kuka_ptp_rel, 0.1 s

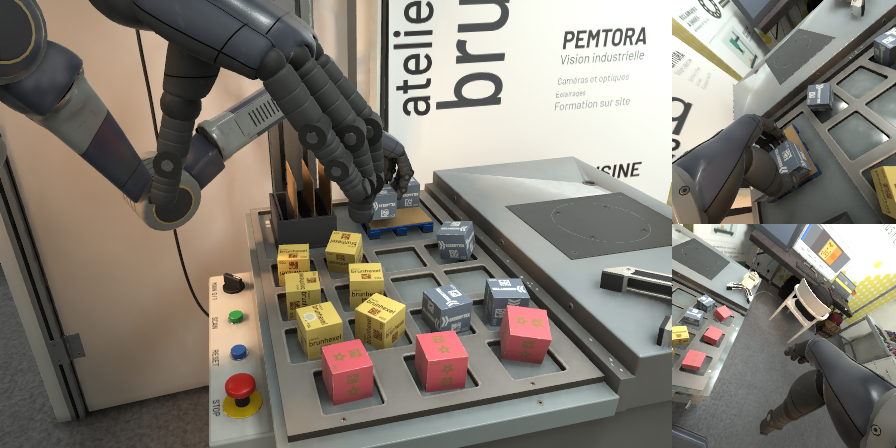R joints -83 78 47 113 -79 -100 -20, 398 -24 1040, 0 0 -100, 100 0 0, 96, tips 15 -12 123, 21 106 124, 4 106 125, -13 107 122, -28 104 102. L joints 59 41 -19 72 30 -78 -26, 496 551 792, 0 0 -100, -98 -22 0, 42, tips 16 -18 124, 21 -75 125, 4 -75 125, -12 -74 122, -28 -71 109. Torso joints 495. Base. Camera 458 -308 1157, -5 89 -44, 100 4 -2

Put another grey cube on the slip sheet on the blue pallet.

L: PTP_REL {A1 0.01, A2 -0.01, A3 0.00, A4 0.05, A5 0.00, A6 -0.04, A7 0.01}
L: GRIP(27.2)
